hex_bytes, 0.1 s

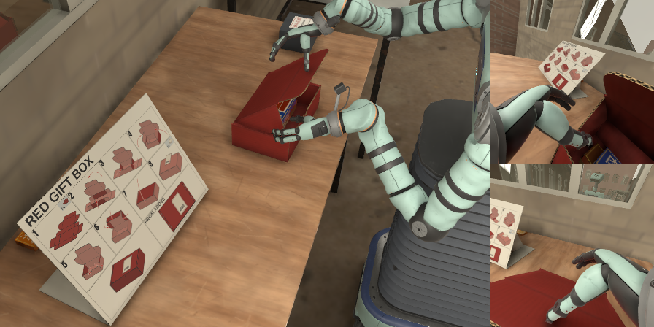R 117 813 1152, -26 82 -51, -89 0 46, 81, tips 12 -10 103, 18 89 104, 3 90 105. L 102 904 1006, -68 42 60, 66 -1 75, 56, tips 13 -5 105, 18 -74 105, 4 -74 106. Base. Camera 1033, 0 72 70, 100 0 0

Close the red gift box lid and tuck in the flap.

8008008008008008000008008008008008008008008008007E47CB80173182C84D4BD800800800800800800800800800800800800
